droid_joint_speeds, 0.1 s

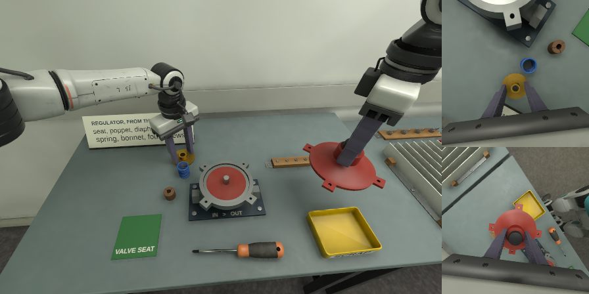R joints 98 56 -79 109 100 -105 5, 421 -264 197, 0 0 -100, -76 65 0, 47. L joints 92 17 -107 63 -80 76 -91, 573 124 18, 0 0 -100, -70 71 0, 49. Torso joints 369. Base. Head 0 46. Camera 151 0 489, 70 0 -72, 0 -100 0

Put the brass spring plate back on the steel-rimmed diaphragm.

[0.00, 0.01, 0.00, 0.00, 0.00, 0.00, 0.00, 0.71, 0.00, 0.00, 0.00, 0.01, 0.00, 0.00, 0.01, 0.93, 0.000, 0.000, 0.000, 0.00, 0.00, 0.00]
